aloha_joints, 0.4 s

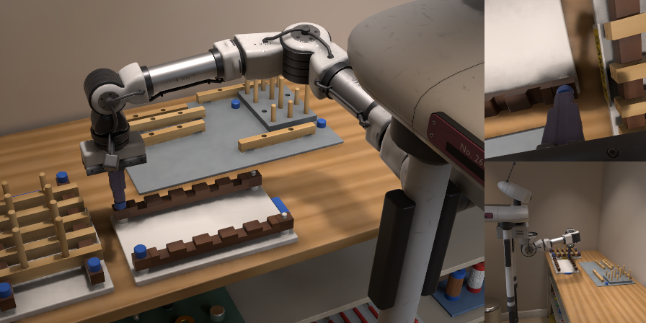R joints -3 100 -97 85 -80 84 -92, 647 412 79, 1 0 -100, 2 100 0, 0. Torso joints 651. Base. Camera -380 593 855, 76 -32 -57, -39 -92 0
[-0.058, 1.749, -1.688, 1.481, -1.389, 1.472, -1.607, 0.00, 0.651, 0.000, 0.000, 0.000]

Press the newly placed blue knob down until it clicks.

[-0.057, 1.751, -1.687, 1.483, -1.389, 1.471, -1.605, 0.26, 0.652, 0.000, 0.000, 0.000]
